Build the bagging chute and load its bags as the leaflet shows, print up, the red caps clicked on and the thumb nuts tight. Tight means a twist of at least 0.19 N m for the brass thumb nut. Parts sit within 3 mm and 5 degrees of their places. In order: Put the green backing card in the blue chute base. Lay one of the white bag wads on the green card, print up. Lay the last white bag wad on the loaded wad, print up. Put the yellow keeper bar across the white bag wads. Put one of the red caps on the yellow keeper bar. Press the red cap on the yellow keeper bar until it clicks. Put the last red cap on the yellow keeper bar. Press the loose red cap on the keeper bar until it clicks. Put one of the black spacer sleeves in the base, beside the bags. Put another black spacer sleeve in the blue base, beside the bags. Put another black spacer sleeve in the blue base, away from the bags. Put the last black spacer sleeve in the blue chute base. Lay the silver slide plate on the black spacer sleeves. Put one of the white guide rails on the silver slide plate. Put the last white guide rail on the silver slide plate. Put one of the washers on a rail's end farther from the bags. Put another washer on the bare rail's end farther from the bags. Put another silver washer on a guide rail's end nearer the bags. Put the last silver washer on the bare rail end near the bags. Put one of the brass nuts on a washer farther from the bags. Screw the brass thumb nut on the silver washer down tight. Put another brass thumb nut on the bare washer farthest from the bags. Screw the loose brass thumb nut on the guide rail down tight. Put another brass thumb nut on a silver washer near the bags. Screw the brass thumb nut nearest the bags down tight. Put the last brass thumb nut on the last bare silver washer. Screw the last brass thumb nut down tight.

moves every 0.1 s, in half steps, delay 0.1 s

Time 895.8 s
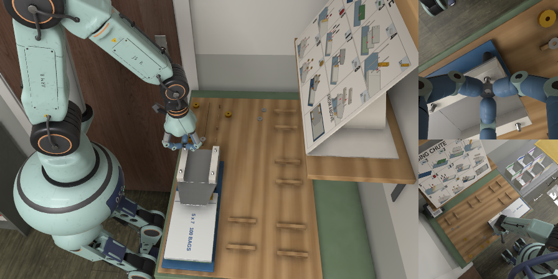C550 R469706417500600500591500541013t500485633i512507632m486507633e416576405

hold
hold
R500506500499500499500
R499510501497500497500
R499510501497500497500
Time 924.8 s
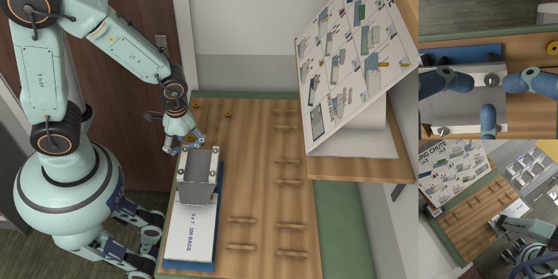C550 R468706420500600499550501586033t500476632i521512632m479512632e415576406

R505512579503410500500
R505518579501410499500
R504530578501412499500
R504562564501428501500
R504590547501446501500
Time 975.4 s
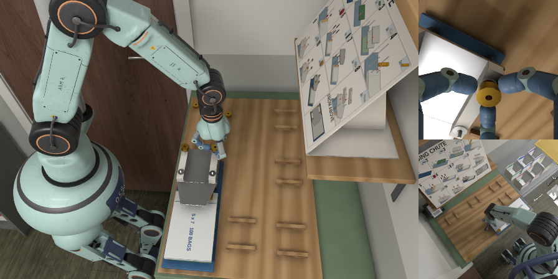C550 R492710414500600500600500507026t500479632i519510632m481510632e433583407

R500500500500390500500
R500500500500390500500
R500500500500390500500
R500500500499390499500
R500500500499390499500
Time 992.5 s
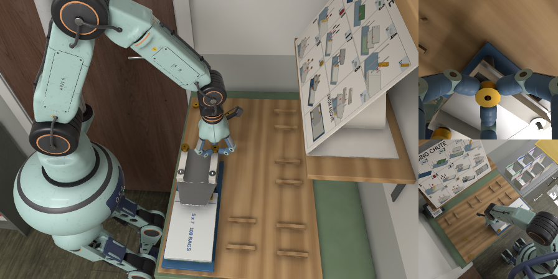C550 R492711414500600500485500401020t500482632i516509632m485509632e434583407

R500498500500616500500
R499498501500616500500
R499500501499596501500t500501500i498499499m502498499
R500500500499560501500t500500499i499500500m501500500
R500500500500506500500t500498500i502501500m498501500
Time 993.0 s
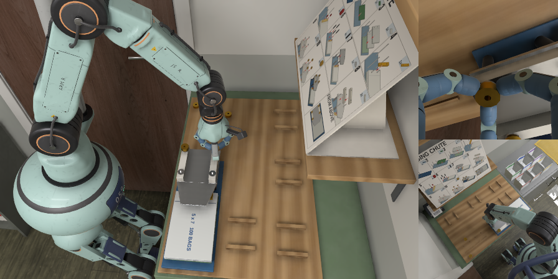C550 R492711414499600500410499457021t500482632i516509632m485509632e434583407

R500500500500442500500t500498500
R500500500500402500500t500498500
R500500500500390500500
R500500500500388500500
R500500500500388500500
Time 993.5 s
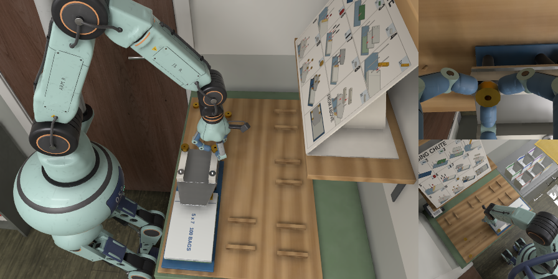C550 R492710414499600499456499410025t500479632i518510632m483510632e434583407

R500500500500390500500m499501500
R500500500501388499500i501501500
R500500500501390499500
R500500500500390500500
R500500500500390500500
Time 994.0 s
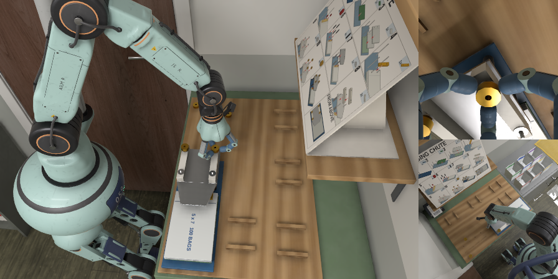C550 R492710414500600500556500417026t500479632i519510632m482511632e434583407

R500500500500390500500
R500500500500390500500
R500500500500390500500
R500500500500390500500
R500500500500390500500
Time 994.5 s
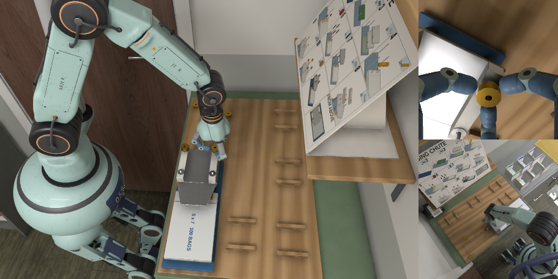C550 R492711414500600500600500507027t500479632i519511632m482511632e434583407

R500500500500388500500
R500500500499390499500
R500500500499390499500
R500500500500390500500
R500500500499388501500
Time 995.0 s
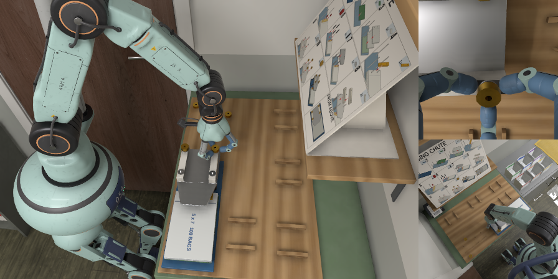C550 R492710414500600500544500590027t500479632i519511632m482511632e434583407

R500500500499388501500
R500500500500388500500
R500500500500390500500
R500500500500390500500
R500500500500390500500
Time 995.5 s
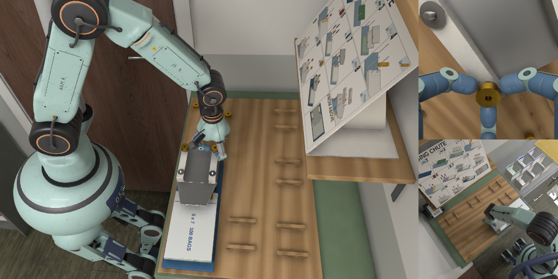C550 R492710414500600499444500583027t500479632i519511632m482511632e434583407

R500500500500390500500
R500500500500388500500
R500500500500420500500t500505500i496498500m504497500
R500500500500470500500
R500500500500502500500
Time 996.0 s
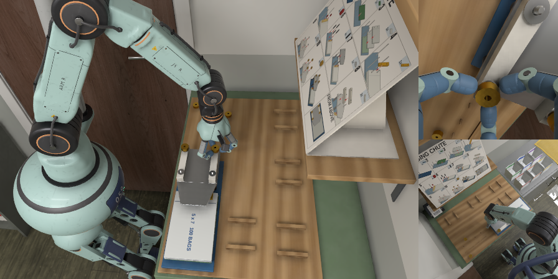C550 R492710414500600499401500510023t500481632i517510632m483510632e434583407

Rt500498500i496498500m499500500
Rt500501499i498499499m503498498
Rt500503498i496498497m505497497
Rt500503499i498499498m504498498
R500500500500526500500t500505497i495498496m506496496
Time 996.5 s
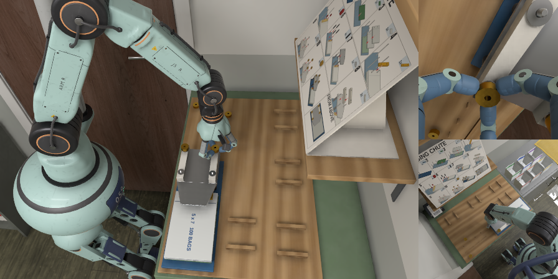C550 R492711414500600499401500513020t500481632i515509632m484509632e434583407

R500500500501574499500t500508496i491495494m510494493
R500500500501604499500t500509495i488494493m512492492
R499498501500614500500t500509495i488494492m512492491
R499498501500616500500t500510494i486494491m513491490
R500498500500616500500t500511493i485493490m515490489
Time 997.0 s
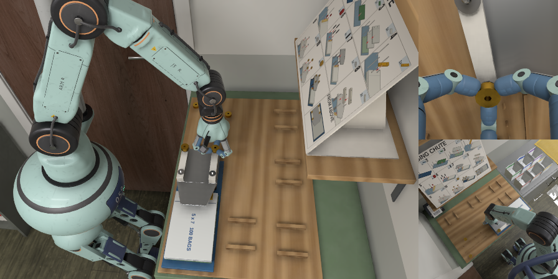C550 R492711414500600500449501586018t500483632i515507631m486509632e434583407

R500498500500614500500i484493489m515489488
R500498500501614501500t500511493
R500498500501608501500i484494489
R500498500500596500500
R500498500500588500500
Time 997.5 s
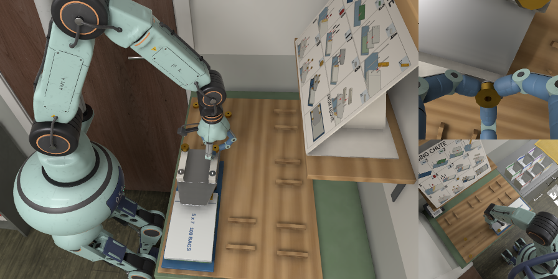C550 R492711414500600499546500589018t500483632i514507631m485509632e434583407

R500498500500584500500
R500498500500576500500
R500498500500566500500
R499498499500558500500t500508495i489496493m511491492
R499498499500554500500i489497493m511492492
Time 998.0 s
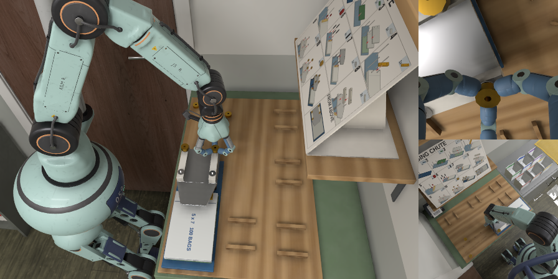C550 R492711414500600499592500540018t500483632i515507631m485509632e434583407

R499498499500556500500i488496493m511491492
R499498499501556499500t500509494i486495491m513490490
R500498500501554499500t500511493i484494489m514489488
R499498499501554501500i483494488m515488487
R499498499501556501500
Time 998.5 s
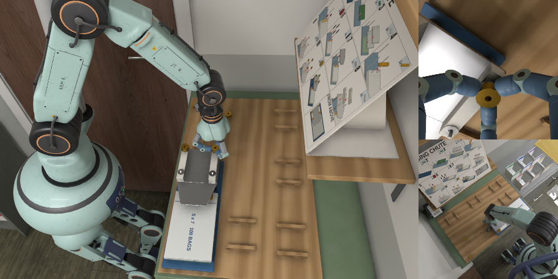C550 R492711414500600500599500489018t500483632i515507631m485509632e434583407

R499498499500556500500t500510494i485495490m514489489
R499498499500554500500t500511493i484494489m515488488
R499498499500556500500
R499498499500556500500
R499498499500554500500
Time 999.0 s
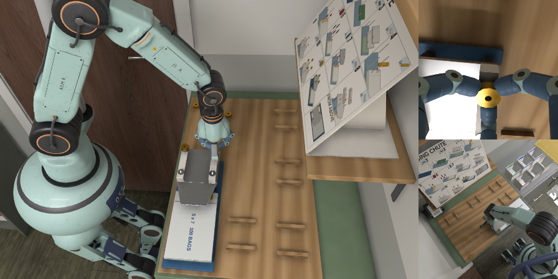C550 R492711414500600500581500441018t500483632i515507631m486509632e434583407

R499498499500554500500
R499498499500556500500i482496489
R499498499500556500500
R499498499500556500500
R499498499500556500500
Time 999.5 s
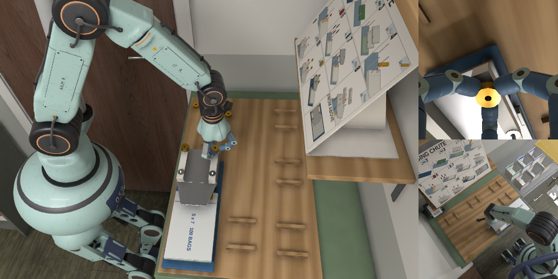C550 R492711414500600500540500409017t500483632i516506631m487510632e434583407

R499498499500556500500i481497488m513486488
R497498500500548500500
R497498500500532500500
R497498500500522500500i481499489m512485488
R497498500500520500500
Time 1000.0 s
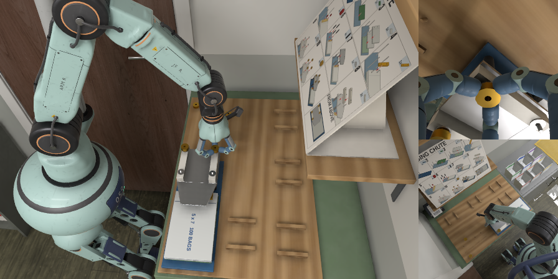C550 R492711414500600500504500400017t500484632i516505631m487511632e434584407

R497498500500520500500
R497498500500520500500i480500488m512483487
R497498500499518499500
R497498500499518499500
R497498500500520500500
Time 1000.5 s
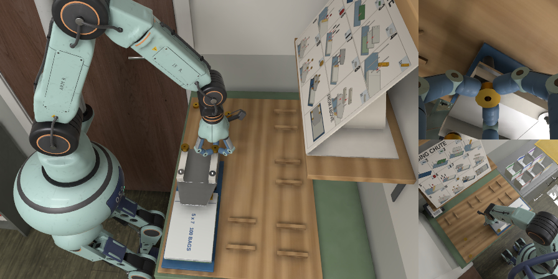C550 R492711414500600499487499401018t500483632i516505631m487511632e434583407

R500500500500498500500i480501488m511482487
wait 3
Ri481501489
Rt500509494i483501491m511485489
Rt500504498i493499497m505494497
Rt500499500i501500500m500500501
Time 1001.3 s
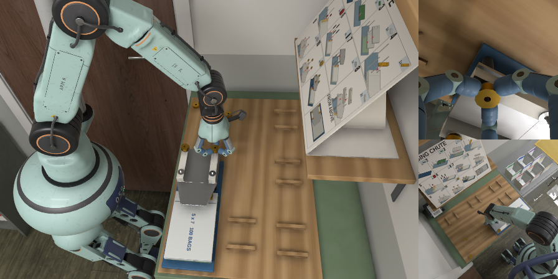C550 R492711414500600499489499401018t500483632i515506631m486510632e434584407

Rt500497500i502501500m498501500
Rt500495500i503503500m496501500
hold
Rt500498500
Ri501502500
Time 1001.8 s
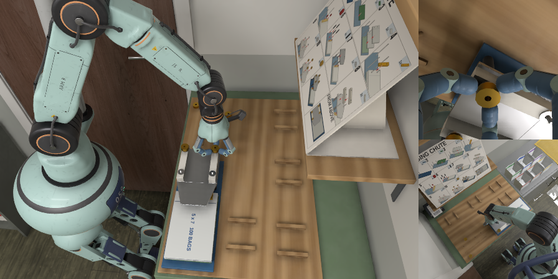C550 R492711414500600499488499401026t500478632i519508632m482512632e434583407

R500498500t500498500i502503500m497501500
R500482500m497500500
R499464501500498500500t500498501i502503501
R504462518500478500500
R508476540500452500500
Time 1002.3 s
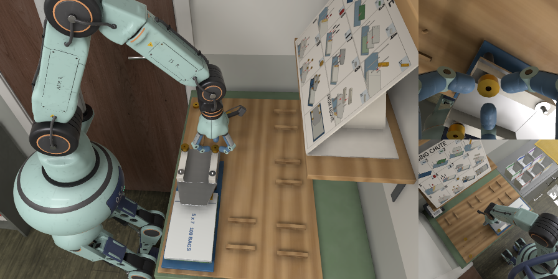C550 R492705415500600499495499400032t500476633i521512632m479512633e430582407

R514496557500432500500
R515516564500422500500
R514524565500418500500
R512526567500416500500
R514526568500418500500
